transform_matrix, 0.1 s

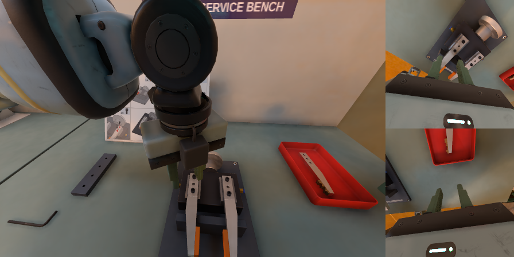R 355 -358 154, -1 -1 -100, 1 -100 1, 36. L 381 11 152, 1 -1 -100, 38 -92 1, 36. Base. Head 0 35. Camera 226 0 370, 82 0 -57, 0 -100 0
right matrix: 1.000 0.007 -0.007 0.355 0.007 -1.000 -0.008 -0.358 -0.007 0.008 -1.000 0.154; gripper: 0.036
left matrix: 0.925 0.380 0.009 0.381 0.380 -0.925 -0.007 0.011 0.006 0.010 -1.000 0.152; gripper: 0.036
base: 0.000 0.000 0.000
head: 0.002 0.612

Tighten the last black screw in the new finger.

left matrix: 0.657 0.754 0.003 0.380 0.754 -0.657 -0.005 0.045 -0.002 0.006 -1.000 0.154
